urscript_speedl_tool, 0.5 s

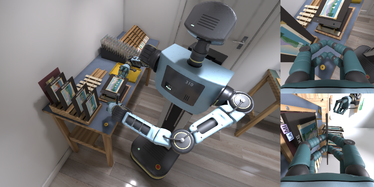R -76 762 862, -32 12 -94, -4 -99 -11, 0, tips 19 -7 129, 19 6 130, -19 6 130, -19 -6 130. L -94 728 547, -26 66 71, 96 23 14, 0, tips 19 6 130, 19 -7 131, -19 -6 130, -19 7 130. Base. Camera 1667, 8 73 67, 99 -11 0

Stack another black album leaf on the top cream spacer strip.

speedl(in_tool([0.003, -0.025, 0.011, 0.09, -0.02, 0.00]), a=5) # right
rq_move(255) # right
set_thumb([0.000, 0.000, 0.000]) # right
set_index([0.000, 0.000, 0.000]) # right
set_middle([0.000, 0.000, 0.000]) # right
set_ring([0.000, 0.000, 0.000]) # right
speedl(in_tool([0.000, 0.000, 0.000, 0.00, 0.00, 0.00]), a=5) # left
rq_move(255) # left
set_thumb([0.000, 0.000, 0.000]) # left
set_index([0.000, 0.000, 0.000]) # left
set_middle([0.000, 0.000, 0.000]) # left
set_ring([0.000, 0.000, 0.000]) # left
set_base([0.000, 0.000, 0.000])
